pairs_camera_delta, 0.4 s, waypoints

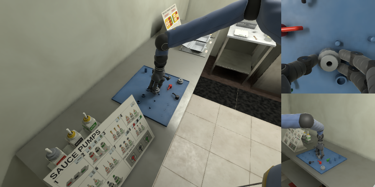R 118 -34 975, 0 67 74, -66 55 -51, 38, tips 0 -31 176, 15 30 178, -15 30 178. Base. Camera 729, 1 -67 -74

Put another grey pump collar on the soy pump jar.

position x=-6 y=-13 z=-24 rotation rx=-0.1 ry=-2.9 rz=-3.2 grip=-15 thumb thumb_x=+0 thumb_y=+12 thumb_z=-3 index index_x=+0 index_y=-11 index_z=-3 middle middle_x=+0 middle_y=-10 middle_z=-2 | base forward=+0 left=+0 turn_left=+0.0
